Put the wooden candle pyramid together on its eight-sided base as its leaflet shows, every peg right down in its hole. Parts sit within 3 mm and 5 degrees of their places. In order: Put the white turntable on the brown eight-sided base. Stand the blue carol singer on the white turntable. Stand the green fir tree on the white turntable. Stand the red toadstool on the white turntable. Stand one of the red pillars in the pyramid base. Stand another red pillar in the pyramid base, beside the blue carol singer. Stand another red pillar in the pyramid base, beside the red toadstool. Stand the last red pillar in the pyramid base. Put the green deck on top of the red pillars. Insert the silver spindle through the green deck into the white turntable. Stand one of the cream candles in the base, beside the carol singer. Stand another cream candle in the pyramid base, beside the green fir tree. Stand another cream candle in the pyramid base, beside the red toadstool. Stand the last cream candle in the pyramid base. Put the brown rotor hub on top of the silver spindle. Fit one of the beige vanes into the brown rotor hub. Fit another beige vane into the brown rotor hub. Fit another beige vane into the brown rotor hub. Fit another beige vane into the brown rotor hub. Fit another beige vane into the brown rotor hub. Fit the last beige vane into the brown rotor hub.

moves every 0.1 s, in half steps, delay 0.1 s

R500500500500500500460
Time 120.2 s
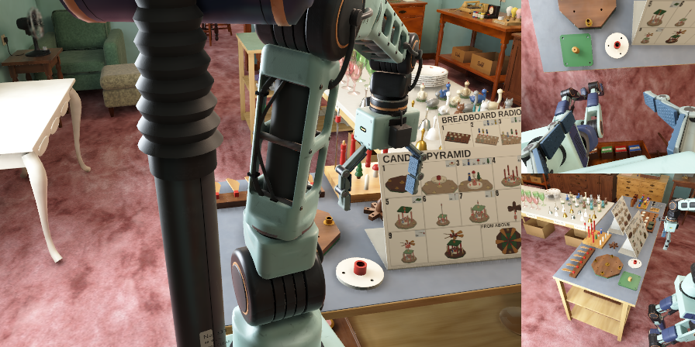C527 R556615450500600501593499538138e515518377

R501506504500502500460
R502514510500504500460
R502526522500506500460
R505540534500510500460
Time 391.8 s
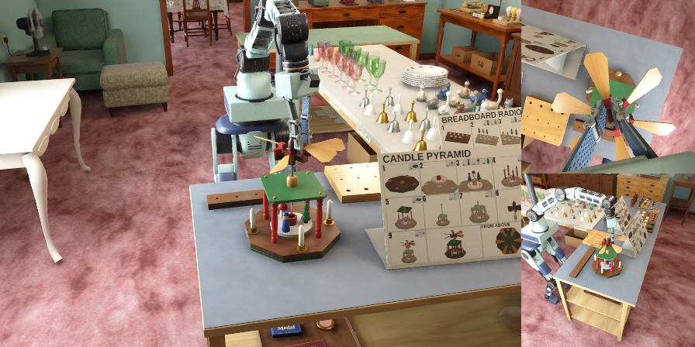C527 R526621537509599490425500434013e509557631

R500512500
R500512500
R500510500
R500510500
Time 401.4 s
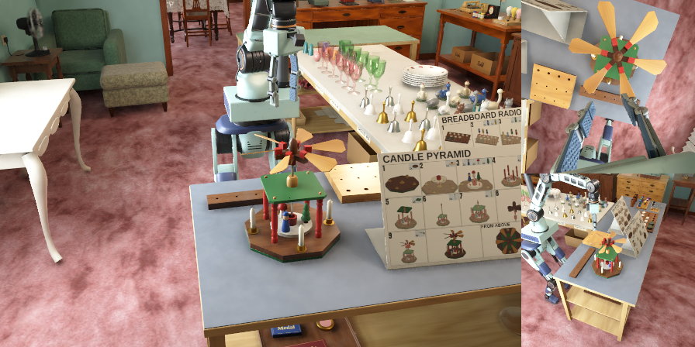C527 R515601570500600500424500435060e508532657

hold
hold
hold
hold
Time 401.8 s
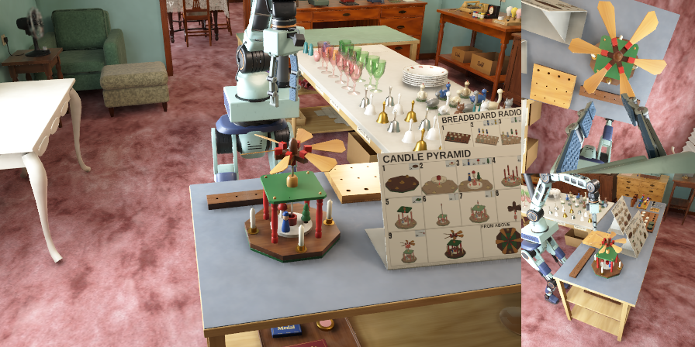C527 R515601570500600500424500435060e508532657

done
